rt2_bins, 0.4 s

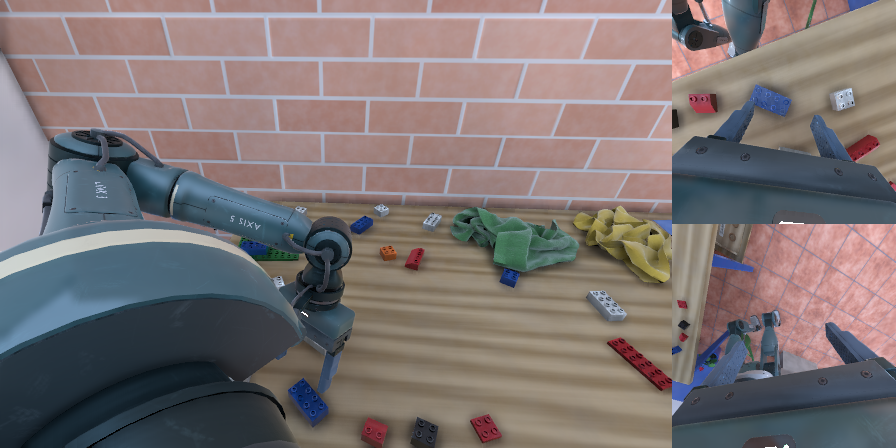R 330 -301 366, 0 0 -100, 0 -100 0, 110. L 213 340 66, -33 -10 -94, -28 96 0, 79. Base. Head 54 34. Camera 81 71 533, 49 67 -57, 81 -59 0

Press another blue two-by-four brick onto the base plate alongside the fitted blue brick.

0 128 128 128 128 128 128 0 124 110 118 127 129 95 71 128 128 128 128 128
